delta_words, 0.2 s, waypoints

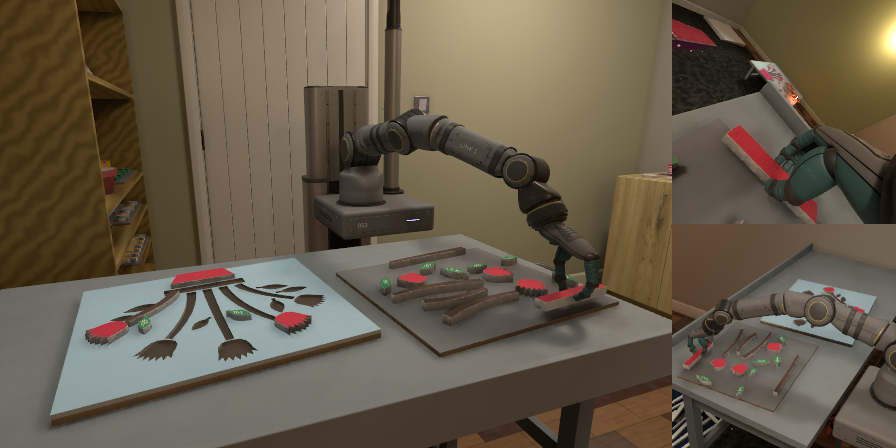R 394 286 661, 0 100 0, 41 0 -91, 19, tips 13 24 104, 18 55 105, 4 56 105. Base. Camera 329, 0 24 97, 100 2 0

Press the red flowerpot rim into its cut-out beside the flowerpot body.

R left 50 up 29 away 8 close 15t500503499i500497499m500499500
